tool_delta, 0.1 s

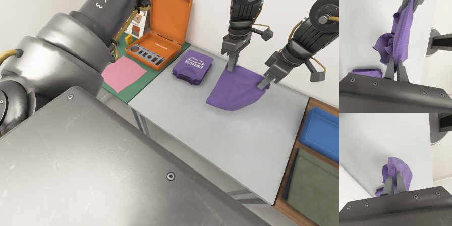R 339 410 368, -9 99 9, -71 0 -71, 7. L 246 411 461, 14 98 -15, -71 0 -71, 8. Base. Camera 717, 0 86 52, 100 0 0

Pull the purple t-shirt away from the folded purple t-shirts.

R500500500500500500493 L500500500500500500492 B500500500
